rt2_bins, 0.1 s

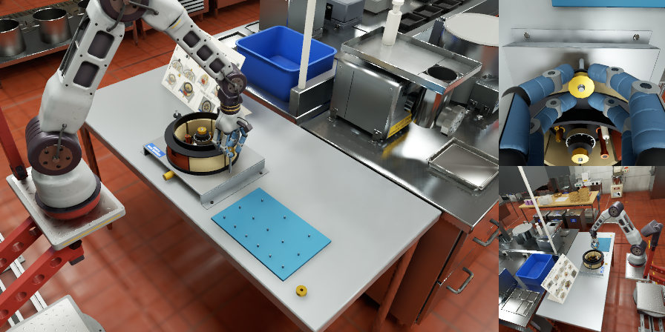R 741 -149 147, 0 0 -100, -100 -5 0, 14, tips 19 -15 146, 18 14 146, -18 14 145, -18 -14 146. Base. Camera 31 -988 1012, 52 55 -65, 74 -67 3

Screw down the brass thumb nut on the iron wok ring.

0 128 128 128 128 128 128 195 128 128 128 128 127 128 128 128 128 128 128 128 128 128 128
